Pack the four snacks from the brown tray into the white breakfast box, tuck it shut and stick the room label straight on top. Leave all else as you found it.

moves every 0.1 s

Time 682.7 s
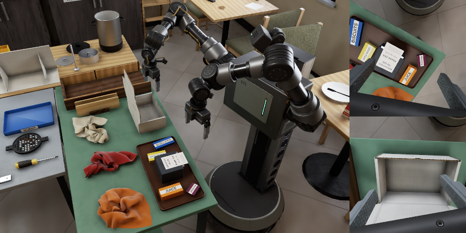C542 R469750596500600500560500420110e503665644 L525727483500600500560500420110e589634469

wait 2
R501500501
R501500502499499500500
R501500503498497500500
R502500504497496500500
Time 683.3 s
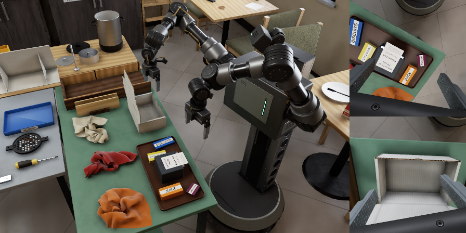C542 R469750596500600499561499421110e504666646 L525727483500600500560500420110e589634469

R503500505497495500500e507503510
R504501505497494500500e508504512
R504502505496493500500e508506513
R504502505495491500500e509511517
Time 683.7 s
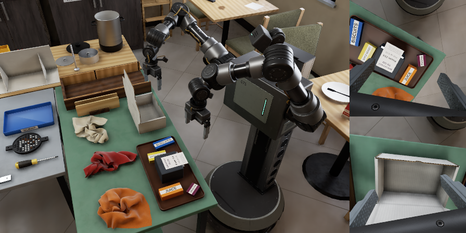C542 R470750598500600494567496426110e506668650 L525727483500600500560500420110e589634469

R505503505494490500500e509513517
R506505504493489500500e510516519
R507506501492487501500e509518518
R508507498491485501500e509521518
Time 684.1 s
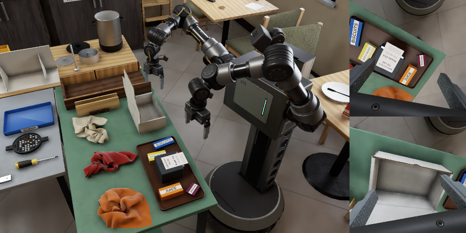C542 R472752600501599485577490437110e510674657 L525727483500600500560500420110e589634469

R508507496491483502500
R509509493490482502500
R509509489489480502500e504528515
R510509484488479503500e501530511
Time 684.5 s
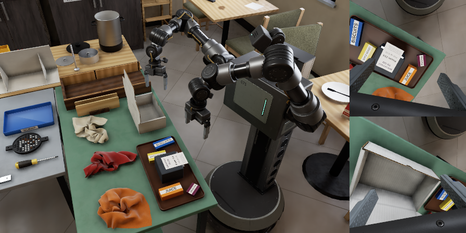C542 R475755597503596473590485459110e513683663 L525727483500600500560500420110e589634469

R510508480488477504500e498532508
R510508476488475506500e496532505
R510506473488473507500e493532502
R510504469487472508500e491530499
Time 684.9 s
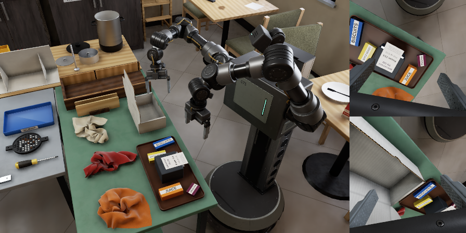C542 R479758589508591460599488492110e512695665 L525727483500600500560500420110e589634469

R510502466487471509500e488527495
R511500464487470510500e485525491
R512498462487468512500e483522488
R512495461487468513500e481520485
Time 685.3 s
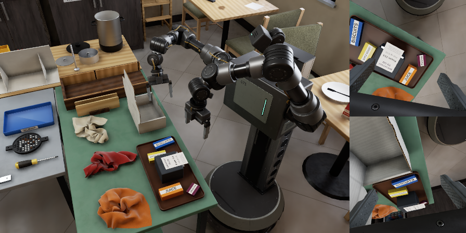C542 R483758575514585449595503532110e506705662 L525727483500600500560500420110e589634469

R512493461488467514500e480517482
R513490462489468515500e479512480
R513488464489468516500e479504478 Le499500500
R513487466490468517500e480500478
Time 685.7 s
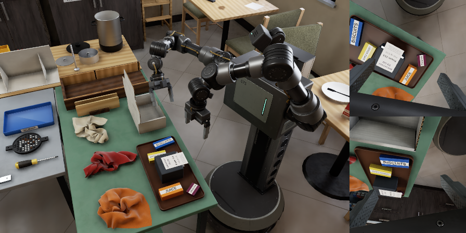C542 R487755561521580445570527566110e498710655 L525727483500600500560500420110e589633469

R513486469491468517500e479495478
R513485471492468518500e479492476
R512484474493470518500e482488476
R511484478494471518500e484484478
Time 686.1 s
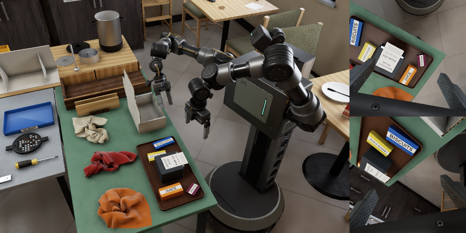C542 R492750550525580446530546583110e490707646 L525727483500600500560500420110e589634469

R510485481495472517500e486480479
R509486484496474517500e489478480
R508487487496476516500e493477482
R507487489497477516500e494476485
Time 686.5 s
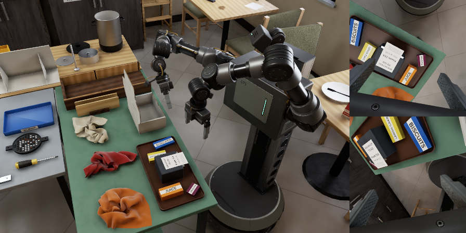C542 R495745543525583450488553584110e486700638 L525727483500600500560500420110e589634469

R506487492498479515500e496476486
R505488494499481514500e497477487
R503490495500483513500e498478489
R502491496500484512500e500477490
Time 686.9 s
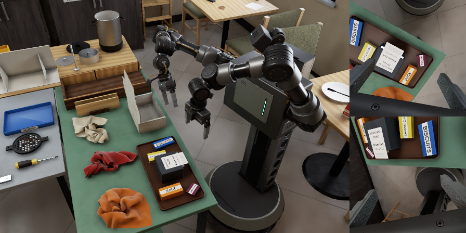C542 R497740541522587455457550576110e485691633 L525727483500600500560500420110e589634469

R502491498500486510500e501480492
R502492499500488509500e502482494
R501494500500490507500e502487495
R500495500501492506500e502487496
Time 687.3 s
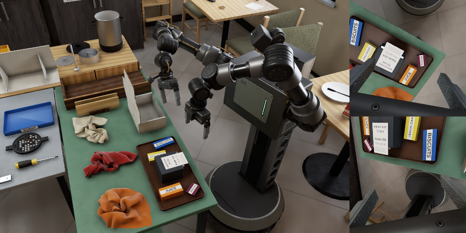C542 R498737540518589459440543567110e485684631 L525727483500600500560500420110e589634469

R500496500501494505500
hold
R501499500500498502500
hold
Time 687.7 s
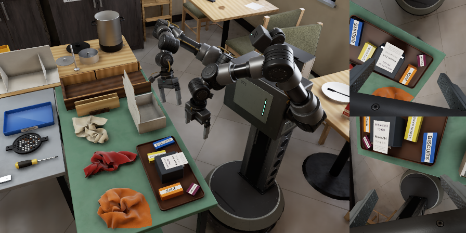C542 R498736540516590460434539564110e485681630 L525727483500600500560500420110e589634469

hold
hold
B500500503
B500500509
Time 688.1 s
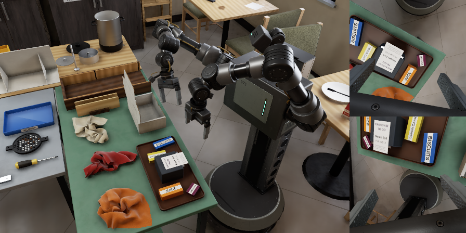C542 R498736540516590460433539563110e485681629 L526727483500600500560500420110e589634469

B499500518
B499500527
R501499498 L501500498 B499500535
B499500542
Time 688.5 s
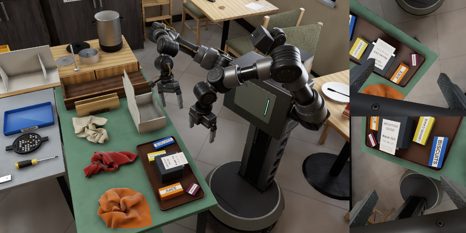C542 R499736530519590462428539557110e480681620 L532727475500600500567500426110e595634468

L501500499 B498500549
R500500499 B498500555
B498500563
L501500499 B498500567
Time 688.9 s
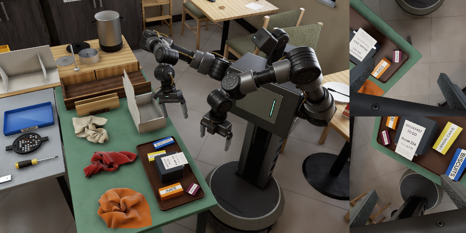C542 R504736511525590466420539545110e471681598 L545727463500600500578500437110e609634465

R501500499 B498500573
L501500499 B498500578
B498500581
B497500584
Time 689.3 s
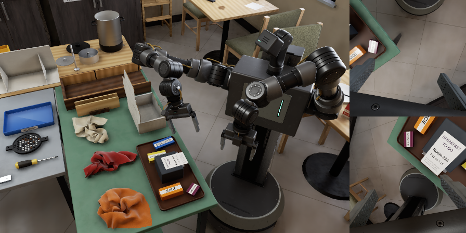C542 R516736486532590472412539526110e464681564 L567727448500600500590500457110e628634465

B497500585
B497500588
B498500588
L501500500 B498500587
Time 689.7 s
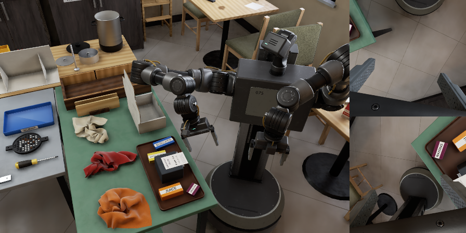C542 R536736463538590481408539503110e466681526 L594727439500600500598500480110e649634471

B497500587
B497500585
B497500582
B498500578
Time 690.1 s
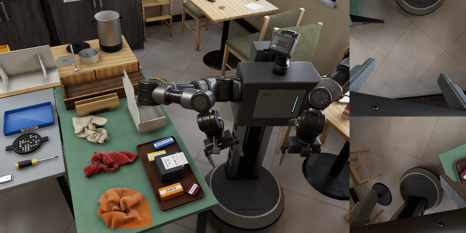C542 R559736446541591491410539481110e477681490 L622727437500600500600500504110e668634481

B498500573
B498500570
B498500563
B498500557
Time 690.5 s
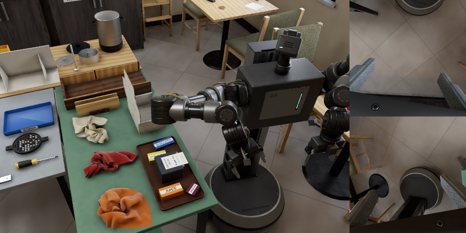C542 R581736437542591499415539464110e492681463 L644727440500600500597500524110e681634492

B498500551
L499500500 B498500543
R499500500 B499500535
B499500528
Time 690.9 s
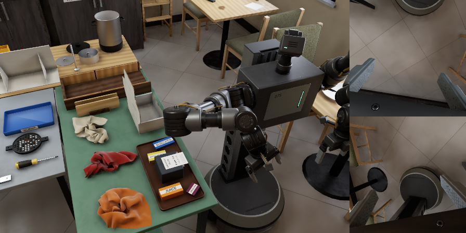C542 R594736433542591504420539454110e504681448 L657727444500600500594500535110e688634501

R499500500 B500500519
L499499500 B500500512
R498500501 B498500505
L499500500 B491500500
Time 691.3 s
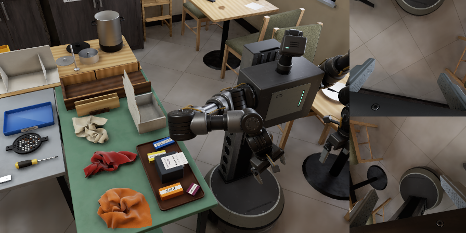C542 R598736433542591505422539452110e508681444 L660727446500600501593500538110e689634504

B479500499
B467500500
R499497504 B456500501
B446500501
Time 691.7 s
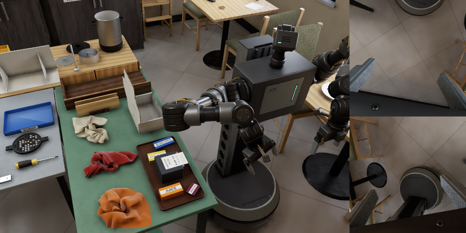C542 R592736447542590505422539452110e503681455 L654727459500600501593500538110e685634515

B439500501
L499499501 B435500501
B432500501
B432500500
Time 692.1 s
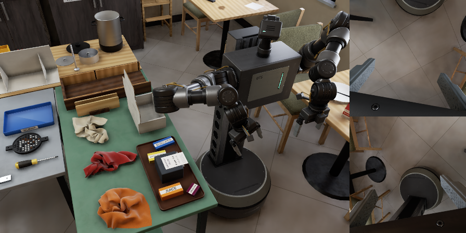C542 R582736472542590505422539452110e493681479 L644727485500600500593500538110e675634540

B434500500
B440500500
B447500500
B457500500
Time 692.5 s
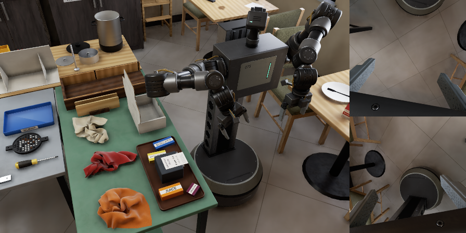C542 R572736495542590505422539452110e484681503 L634727507500600500593500538110e665634563

B467500500
B479500501
B491500500
B498500496
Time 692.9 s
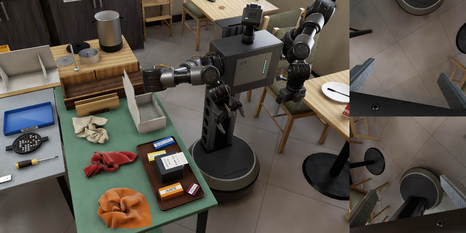C542 R570736502542590505422539451110e480681512 L632727514500600500592500538110e662634572

B501500489
B501500481
B500500475
R498500502 B499500468
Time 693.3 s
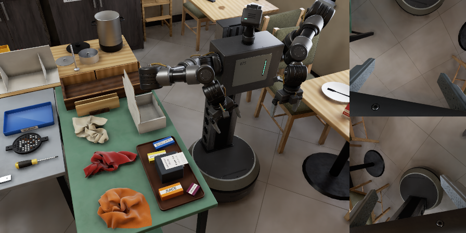C542 R563736502542591503419539456110e476681517 L626727512500600500594500533110e659634569

R499500501 B499500462
B499500455
L499500499 B499500450
B499500444
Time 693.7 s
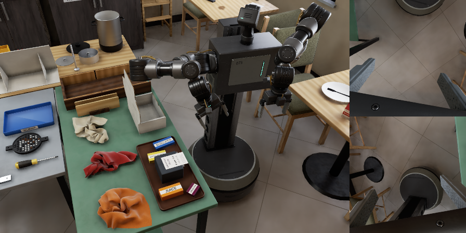C542 R548736508542591497414539467110e464681532 L611727508500600500598500520110e652634562

R499499501 B499500439
B498500435
B498500429
R500500501 B498500426
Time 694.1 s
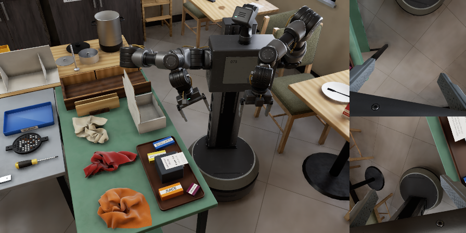C542 R527736520541590489409539484110e449681559 L589727508500600500600500501110e640634553

B498500422
R500500501500501500500 B498500418
L499500501 B498500416
B498500414
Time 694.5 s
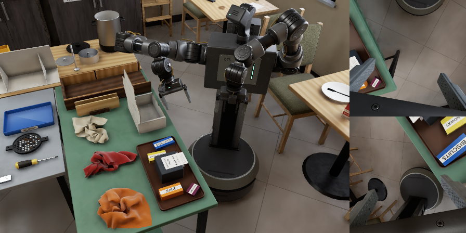C542 R504736539537590480408539507110e438681595 L562727513500600500597500477110e623634544

B498500412
B498500412
R500500500 B498500411
B498500411
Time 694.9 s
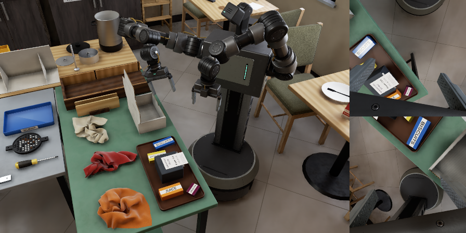C542 R486736565531590471413539530110e437681636 L535727525500600500588500453110e602634540

B498500412
B498500413
B498500413
B498500416
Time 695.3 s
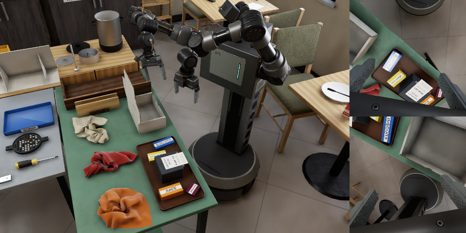C542 R475736594523590464423539550110e445682675 L513727544501600500574500433110e581634542

B498500419
B498500423
B498500427
B499500431
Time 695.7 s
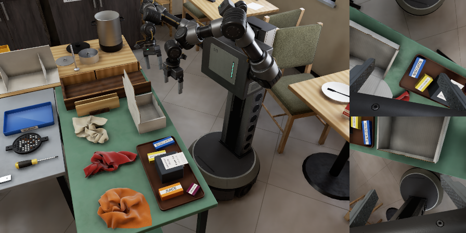C542 R472736622514590460436539566110e461682708 L498727564500600500558500418110e563634547

B499500436
L501500499 B499500441
B498500446
R501499499 L501499499 B498500451
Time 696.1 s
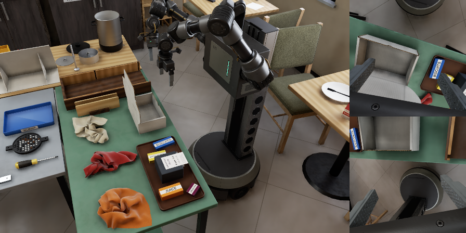C542 R474736642507590458448539576110e478682730 L490727581500600500543500410110e551634554

B499500458
B499500464
B499500471
B499500478
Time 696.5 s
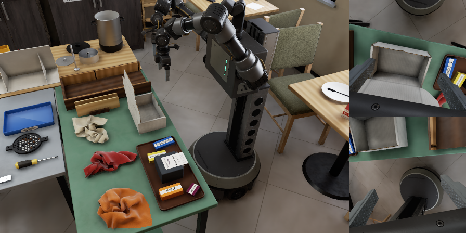C542 R476736654503590457456539580110e490681742 L486727592500600500534500406110e544634559

R500500499500499500500 L501500499 B500500485
R500500498 L501500498 B500500492
hold
hold
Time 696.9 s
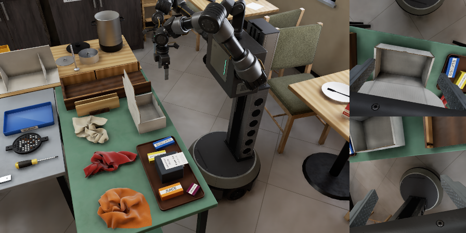C542 R477736656503590457457539581110e493681745 L486727593500600500532500405110e542634560

hold
hold
hold
hold
R490503496 L501502494500496500500
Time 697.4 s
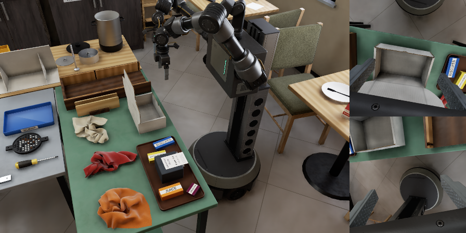C542 R477736656503590457457539581110e493681745 L486727593500600500532500405110e542634560

R478507493 L502504487501492500500
R462512487500501500500 L503507477501486499500
R451516483 L502509470501482498500
R445517481 L503510467501479498500
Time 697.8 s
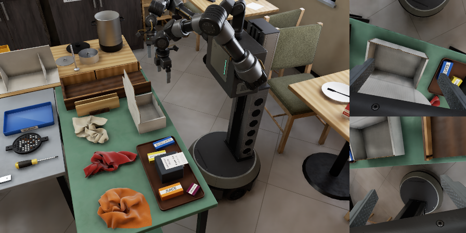C542 R465740652503590457457540581110e487682739 L487729586501600501546500411110e542634554

R443518482500501500500e477501468 L504510467501479499500
R445517483 L504510468501479499500e497508465
R450516484500502501500 L504509468501479499500e496511462
R466510489 L504510468501479499500e495514459
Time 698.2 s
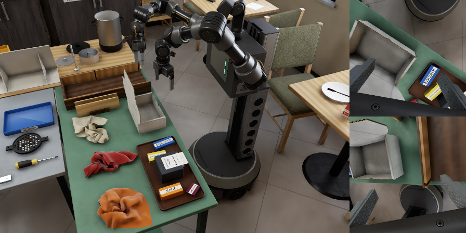C542 R445746646503590457458540582110e479683727 L488733574502600503569501428110e541637541

L504510467501479499500e498515460
R497500499 L504510467501479498500e498517460
L505509468501479498500e500517462
L504510468501479499500e503514466
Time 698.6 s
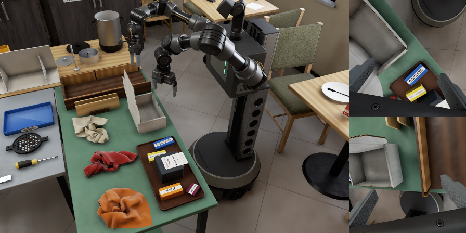C542 R441748645502590457459540582110e477683724 L489737562503600505586500449110e540643526

L503511467501479500500e505515466
L503510467502479500500e506517465
L503509468502479500500e508517466
L504510468502479500500
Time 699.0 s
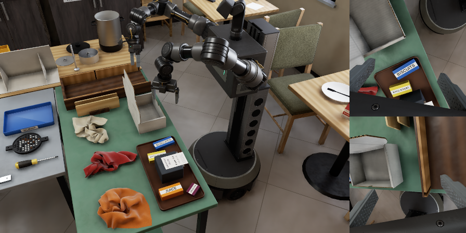C542 R441748645502590457459540582110e477683724 L490741550502600508597501475110e542649513

L503510468501479500500
L503510468501479500500e510518470
L503510468502479500500e510520469
L503510468502480500500e512519471
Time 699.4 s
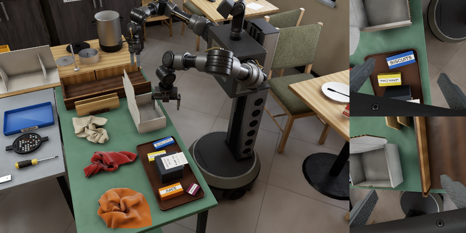C542 R441748645502590457459540582110e477683724 L491745538499599511600501502110e546656502

L503510466502479500500e513514476
L503510468502479500500e513516477
L503510468501479500500e513520475
L503510468501479500500e513521477
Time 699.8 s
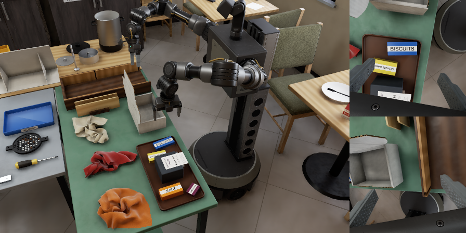C542 R441748645502590457459540582110e477683724 L492748525496599513595500530110e551662492

L503510467501479501500
L503510467501479501500
L503510467501479501500
L502509467501479501500
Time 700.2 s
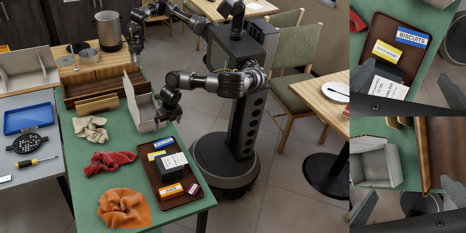C542 R441748645502590457459540582110e477683724 L493752513492599512584500555110e556668485

L502509467501479501500
L503510467501479502500
L503510466501479502500
L503510466501479501500e514517486
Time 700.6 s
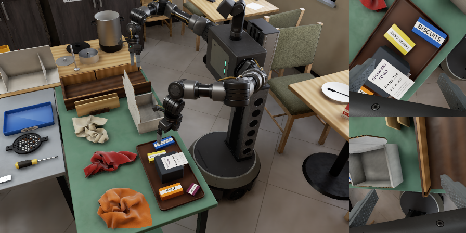C542 R441748645502590457459540582110e477683724 L494756500486598511566501576110e562673479

L503510467501479501500e512518487
L503510467501479501500
L503510467501479502492
L503510466500479502500
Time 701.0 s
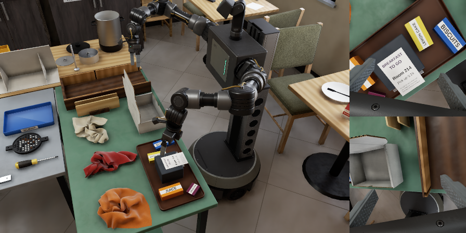C542 R441748645502590457459540582110e477683724 L494760488483598508543500590110e567680474

L503510466500479502486
L503510466500479502500
L502509466500479502494
L503510466500479502500
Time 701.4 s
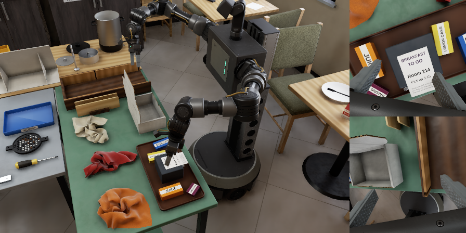C542 R441748645502590457459540582110e477683724 L495764475478598503516500599090e571684471

L503510466500479502493
L503510466499479502500
L503509466499479501494
L503509467499479501500
